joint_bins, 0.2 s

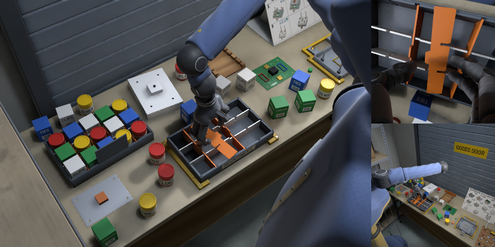R joints 88 52 -121 125 -75 -18 87, 499 -345 95, -9 -17 -98, 22 96 -19, 60, tips 0 -42 177, 15 40 178, -15 41 178. Torso joints 912. Base. Camera 125 452 1268, 32 -52 -79, -85 -52 0

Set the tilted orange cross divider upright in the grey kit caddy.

131 127 124 128 130 129 128 100 128 128 128 128 128 128 128 128 128 127 128 128 128
